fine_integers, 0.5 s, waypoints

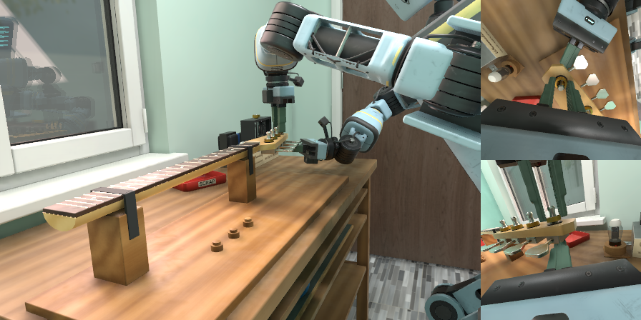R 566 -16 98, 71 69 10, 70 -72 1, 0. L 570 -10 159, 0 0 -100, -84 54 0, 22. Base. Camera 8 975 286, 57 -80 -19, -82 -58 -5
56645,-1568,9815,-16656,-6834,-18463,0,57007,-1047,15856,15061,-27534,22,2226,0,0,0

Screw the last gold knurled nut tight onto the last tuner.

56621,-1537,10193,-16493,-6776,-18578,0,56937,-1161,15549,-516,-31372,124,27,6,-4,-2
